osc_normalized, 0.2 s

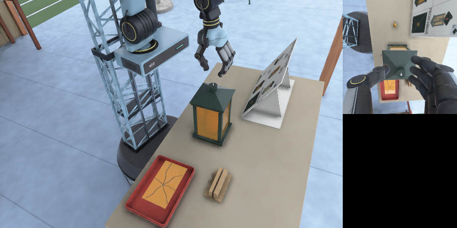R 484 17 341, 9 2 -100, 97 22 9, 52, tips 0 -39 176, 30 36 178, 0 36 178, -30 36 178. Camera 993 -726 927, -54 49 -68, 74 67 -10

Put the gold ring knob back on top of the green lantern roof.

[-0.082, 0.260, -0.105, 0.007, 0.018, -0.026, 0.32, 0.000, 0.000, 0.000, 0.000, 0.000, 0.000, 0.000, 0.000, 0.000, 0.000, 0.000, 0.000]
